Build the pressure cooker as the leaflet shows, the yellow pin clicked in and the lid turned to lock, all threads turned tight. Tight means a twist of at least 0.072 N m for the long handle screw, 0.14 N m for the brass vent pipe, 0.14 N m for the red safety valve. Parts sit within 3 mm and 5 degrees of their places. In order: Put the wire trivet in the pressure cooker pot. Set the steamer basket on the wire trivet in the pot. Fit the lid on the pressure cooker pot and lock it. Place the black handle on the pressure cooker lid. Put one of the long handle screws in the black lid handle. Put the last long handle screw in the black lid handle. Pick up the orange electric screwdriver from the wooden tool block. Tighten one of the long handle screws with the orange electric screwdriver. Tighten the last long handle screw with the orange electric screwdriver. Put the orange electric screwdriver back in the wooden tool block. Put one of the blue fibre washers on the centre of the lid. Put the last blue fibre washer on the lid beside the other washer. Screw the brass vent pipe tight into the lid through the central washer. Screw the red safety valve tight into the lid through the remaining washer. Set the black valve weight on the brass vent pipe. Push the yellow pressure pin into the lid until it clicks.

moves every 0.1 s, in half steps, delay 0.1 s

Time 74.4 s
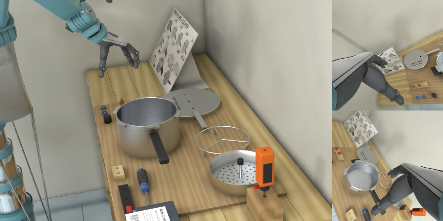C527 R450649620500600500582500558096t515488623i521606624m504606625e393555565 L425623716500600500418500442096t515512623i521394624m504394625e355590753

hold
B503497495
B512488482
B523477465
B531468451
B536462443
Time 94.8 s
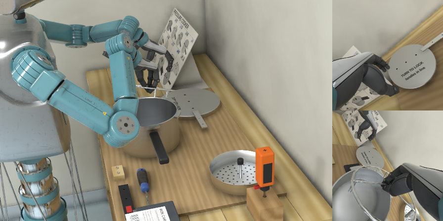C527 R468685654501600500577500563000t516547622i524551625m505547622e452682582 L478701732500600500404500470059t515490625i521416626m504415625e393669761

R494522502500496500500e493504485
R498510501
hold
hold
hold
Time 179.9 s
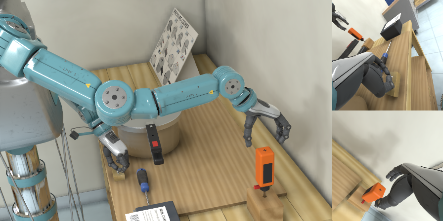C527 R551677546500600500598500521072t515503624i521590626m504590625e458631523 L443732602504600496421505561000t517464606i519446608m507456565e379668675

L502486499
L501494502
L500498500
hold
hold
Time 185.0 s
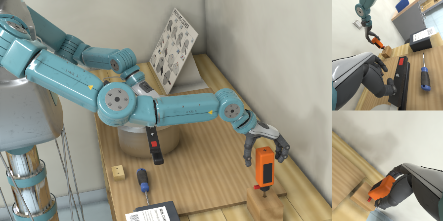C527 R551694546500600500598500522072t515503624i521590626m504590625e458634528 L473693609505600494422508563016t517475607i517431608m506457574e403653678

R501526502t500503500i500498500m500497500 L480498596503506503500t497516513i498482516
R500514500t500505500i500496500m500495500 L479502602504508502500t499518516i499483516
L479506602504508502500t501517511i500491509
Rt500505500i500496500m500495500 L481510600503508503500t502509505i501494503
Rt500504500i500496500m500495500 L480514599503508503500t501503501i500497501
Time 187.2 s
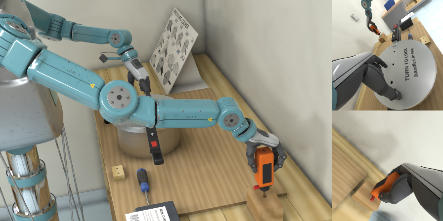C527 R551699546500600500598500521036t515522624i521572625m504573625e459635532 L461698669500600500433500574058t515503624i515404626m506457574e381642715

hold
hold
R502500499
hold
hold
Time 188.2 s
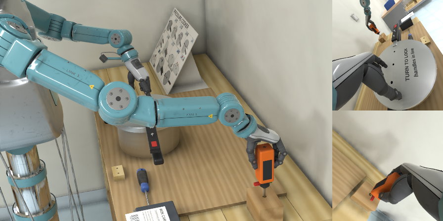C527 R551695546500600500598500521036t515522624i520572625m503573625e458634529 L461698669500600500433500574058t515503624i515404626m506457574e381642715

R501434502
R500430500
R495432504
R484434513
R472440526
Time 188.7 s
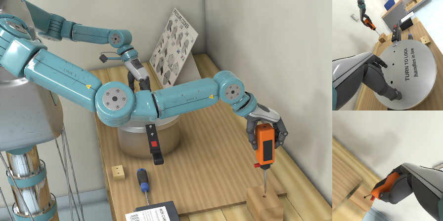C527 R551679546500600500598500521036t515522624i520572625m503573625e458632524 L461698669500600500433500574058t515503624i515404626m506457574e381642715

R452454542
R434464559e478516469 L500502500
R423470567e477516475 L500512500e503498500
R420472570 L498520501
R420474570 L498520501
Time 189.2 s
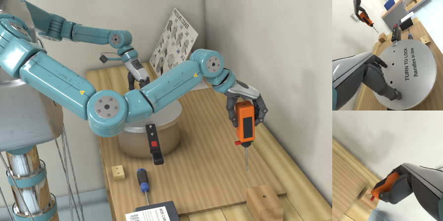C527 R538667558501600500598499521036t515522624i520572625m503573625e453635516 L461699669500600500433500574058t515503624i515404626m506457574e382642715

R420474570 L499516498
R420474570 L500510500
R421474571 L500510500
R421474571 L498512501t500499500
R421474571 L497516503
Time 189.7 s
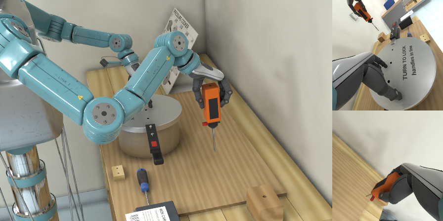C527 R516660576501600500598499521036t515522624i520572625m503573625e450639518 L461702669500600499433501574059t515504624i515404626m506457574e382643714

R421474571
R423474573501498502500 L497516503
R423480573500494503500 Lt500497501
R421486571498492501500t503535487i500473492 Li501499500
R421492571500488500500e506508552 Lt500496501
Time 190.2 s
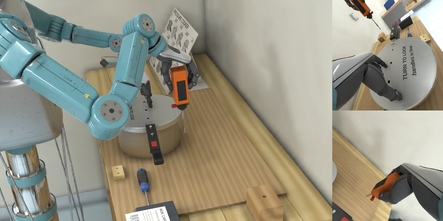C527 R495654595500600500597500523036t515522624i520572625m503573625e452643529 L462702668501600499433501574059t515504624i515404626m506457574e382643714

R421498571501482502500
R428504566500480503500 Li500499499
R437508559498482501500 Lt499496500
R454512542500486500500 Li500499499
R472516526500490500500 L497516503t499495500i500499500
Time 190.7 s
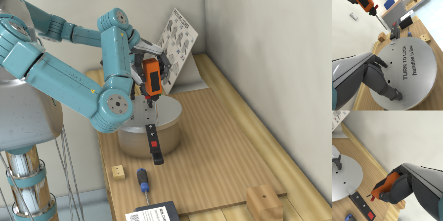C527 R475654613500600500593500537036t514522624i521572626m504573625e452646543 L462702669500600500433500574059t516504624i515404625m506457574e382643714

R489512512
Lt499495501
R501500502501500502500
Lt499494501
hold
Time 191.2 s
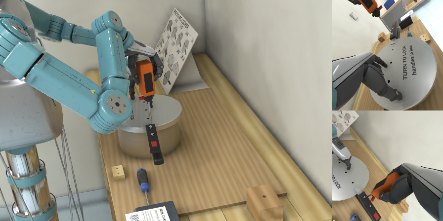C527 R471657616500600500591500541036t514522624i521572626m504573625e451647544 L462702669500600500433500574059t516504624i515403625m506457574e382643714

hold
Li499500500
hold
Lt498494501
Li499500501
hold
Lt499493501
R504498502 Li500501500
R505500503 Lt500493501i501502500
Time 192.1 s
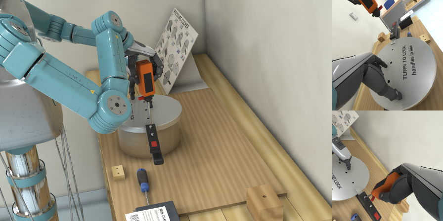C527 R471657616500600500591500541036t514522624i521572626m504573625e451648544 L461702669500600500433500574058t515503624i515403626m506457574e382643714

Lt500489501i501507501m501500498
Rt505536487m501489496 Lt500484502i501513502m501500497
Lt500486502i500512502
Lt500489501i500509501m500500497
R498500501 Lm500500497
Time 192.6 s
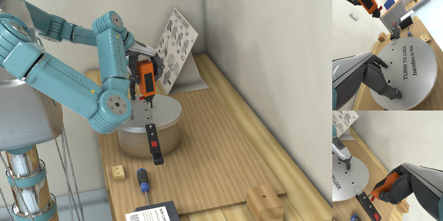C527 R471657616500600500591500541036t514522624i521572626m504573625e451647544 L462702669500600500433501574053t515500625i515407627m507457571e382643714

R495506504 Lt500490501i500507501m500500497
R494510505 Lt500492501i500506501m500500497
R498510504500502500500 Lt500496500i500503500m500500497
R500510503 Lt500498500i501501500m500500497
R501510502500502500500 Lt500496500i501503500m500500497
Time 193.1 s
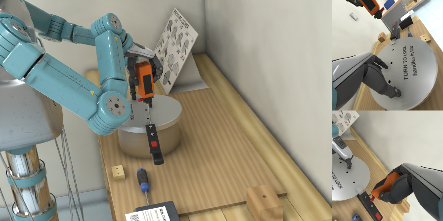C527 R470659617500600500592500540036t514522624i521572626m504573625e450648544 L462702668500600500433500574050t515497625i515409627m507457567e382643714

R500512500 Lt500498500i501502500m500499498
R502512499498502501500 Lt499500500i501500500m500499500
R502512499498502501500 Lt500501500i500499500m500500502
R503510500498502501500 Lt500502500m500500503
R500510500498502501500 Li500498500m500500504
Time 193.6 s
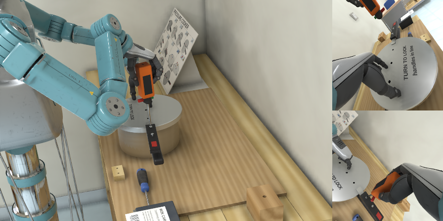C527 R470659617500600501592500539036t514522624i521572626m504573624e450649544 L462702669500600500433500574051t515498625i515408626m507456565e382643714

Lt500503500
R502510499498502501500 Lm500500503
R503510500498504501500 Lt500503500m500501503
Li500498499
R500508500499502498500 Lm500500502
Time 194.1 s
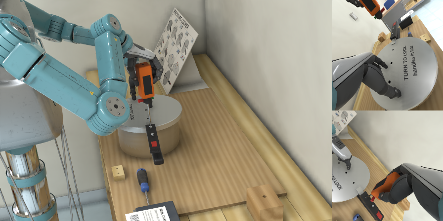C527 R470659617500600501593500537036t514522624i521572626m504573624e449649545 L462702668500600500433500574052t515498625i515407626m507456570e382643714

R502510499499502498500t506536487
hold
R502510499498504501500 Lt500503499m500500501
hold
hold
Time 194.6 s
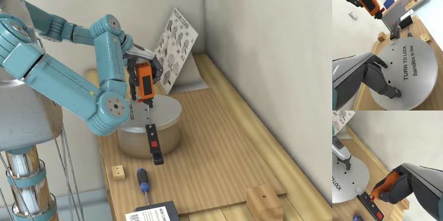C527 R470660617500600501594499535036t516522624i521572626m504573624e449649545 L462702668500600500433500574052t515498625i515405625m507456572e383643714

R501508502498502501500
hold
R503510500500502500500
R502510499500502500500 Lt500503500
R502510499498504501500
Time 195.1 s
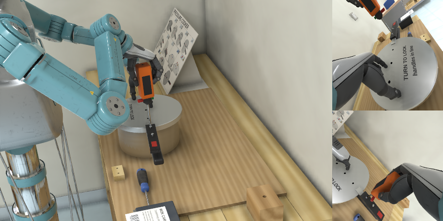C527 R470660617500600501594500533036t516522624i521572626m504573624e449649546 L462702668500600500433500574053t515499624i515405625m507456573e382643714

hold
hold
R500508500
R500508500500502500500
R500510500500504500500
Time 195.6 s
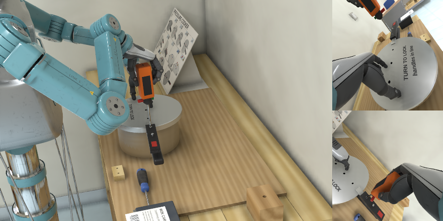C527 R470660617500600501595500532036t516522624i521572626m504573624e449649546 L462702668500600500433500574053t515499625i515405625m507456573e382643714

hold
R500510500497502500500
R503510500497502500500
R503510500498502501500
R502508499498502501500
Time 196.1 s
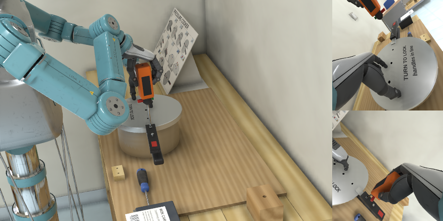C527 R470660617501600501596499530036t516522624i521572626m504573624e449650547 L462702668500600500433500574053t515499625i515405625m507456573e382643714

R500510500498502501500
hold
R500508500498504501500
R502510499
hold
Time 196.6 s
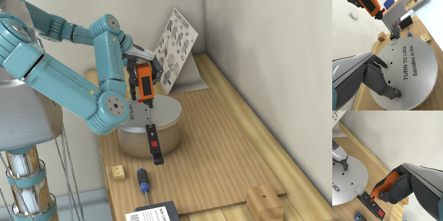C527 R470660617500600500596500528036t516522624i521572626m504573624e449650548 L462702668500600500433500574053t515499625i515405625m507456573e382643714

R502510499500502500500
hold
R500510500497502500500
R501510502497504500500
Rt503536487m500490497
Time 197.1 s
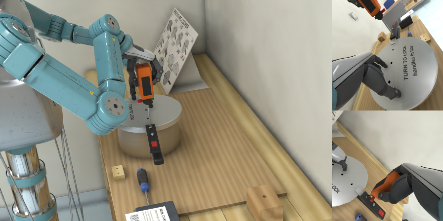C527 R470660617500600501597499526036t516522624i521572626m504573624e448650548 L462702668500600500433500574053t515499625i515405625m507456573e382643714

R502508499498502501500
R502510499498502501500
hold
R500510500498502501500
hold
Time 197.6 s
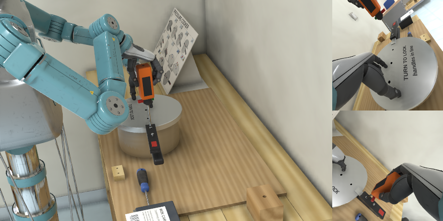C527 R470660617500600501597500524036t513522624i521572626m504574624e448650548 L462702668500600500433500574053t515499625i515405625m507456573e382643714

R502510499498504501500t511535487m500487496
R501498502500500500500 L501502502500500500500
Rt517535488i498476492m499485496
hold
Rt516536487m499487496
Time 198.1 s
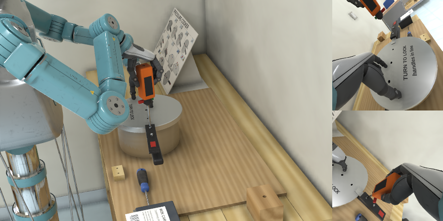C527 R470660618500600501597500525036t508522623i522570626m505575625e448650549 L462702669500600501433499574056t515501624i515404625m507456573e383643714

hold
hold
R500498500500498500500
R500494500500490500500
R501494502500484497500
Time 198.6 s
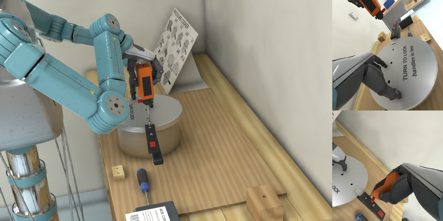C527 R470660617500600500597500525036t514521624i521571626m504573625e448650548 L462702669500600500433500574056t515501624i515404625m507456573e382643714

R501492502502482499500
R500492500502482499500m500491497
R500492500502482499500
R500494500500484500500
R500494500500484500500
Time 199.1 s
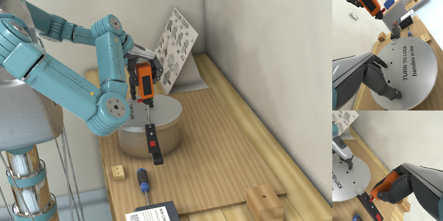C527 R470659617500600501591500541035t520521624i521572626m504571624e449649544 L462702669500600500433500574056t515501624i515404625m507456573e382643714

R500496500500486500500t501536487i499473491
R500492500
R500490500
R500490500t500536487
R500494500
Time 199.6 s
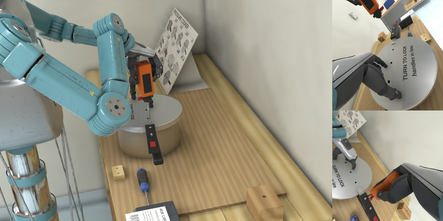C527 R470658617500600501587500549035t521521624i519572626m503571624e450648543 L462702669500600500433500574056t515501624i515404625m507456573e382643714

hold
Rt499536487i501473491
hold
hold
hold
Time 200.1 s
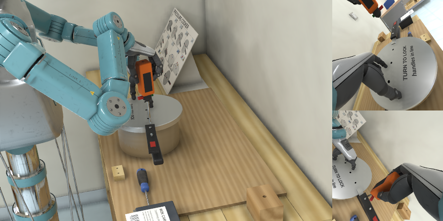C527 R470657617500600501587500549036t517522624i521572626m504572625e450648543 L462702669500600500433500574056t515501624i515404625m507456573e382643714

hold
R497498500
hold
hold
hold
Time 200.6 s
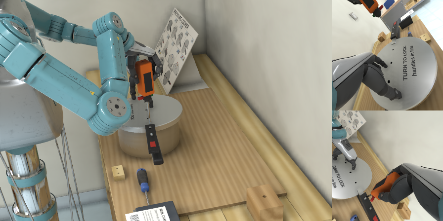C527 R470657617500600501587500549036t515522624i522572626m504573625e450648543 L462702669500600500433500574056t515501624i515404625m507456573e382643714

R502496480500504500500 L500504500
R506494459500508500500 L500508500
R508494450500510503500 L500512500
R509494451500510503500 L500516500
R508498460501508502500 L498516501
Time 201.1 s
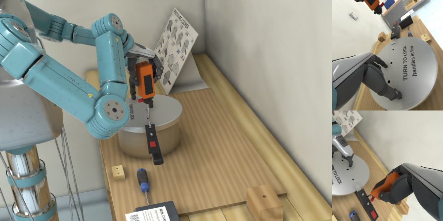C527 R471656610499600501589500545036t515522624i522572626m504573625e450648538 L462702668500600500433500574056t515502624i515405625m507456573e382643714

R508502468501506502500
R506502482
R503500495498502501500
hold
R501500502
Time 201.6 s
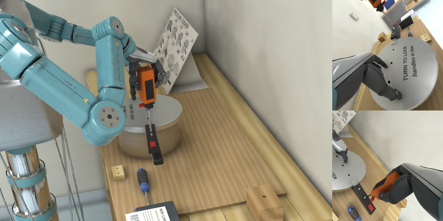C527 R472657603498600501591501541036t515522624i522572626m504573625e448648532 L462702668501600500433501574057t515503624i515406625m507456573e382643714

hold
hold
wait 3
R504498502
hold
hold
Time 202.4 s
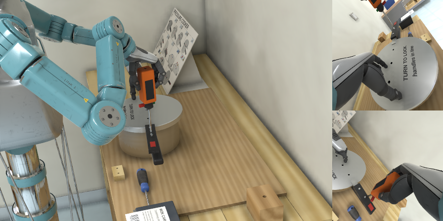C527 R472657603498600501591501541036t515522624i522572626m504573625e448648532 L463702668501600500433501574057t515503624i515406625m507456573e383643714

hold
R501500502
R501506504
R501510504
R503510503
R501510502500502500500
R501510502
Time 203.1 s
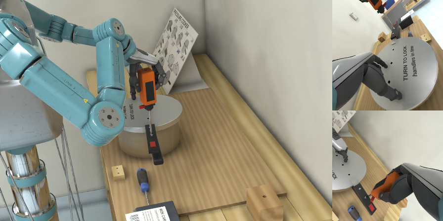C527 R472659604498600501591501541036t515522624i522572626m504573625e447649532 L462702668501600500433501574057t515503624i515406625m507456573e383643714

R501510502500502500500
R501512502500502500500
R500510500498502501500t505535487m501489496
R500510500498502501500
hold
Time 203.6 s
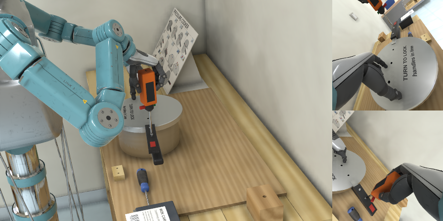C527 R472659604499600502592501539036t514522624i522572626m504573625e447650532 L462702668501600500433500574057t515503624i515405625m507456573e383643714

R502510499498502501500
hold
R501510502500502500500
R501508502500504500500
R500510500t506536487
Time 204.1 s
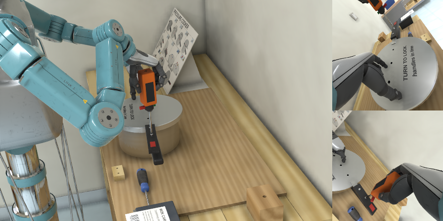C527 R472659604499600502593501537036t515521624i522571626m505573624e447650532 L462702668501600500433501574057t515503624i515405625m507456573e383643714

R500510500498502501500
R500508500498502501500
hold
R503510500498502501500
hold
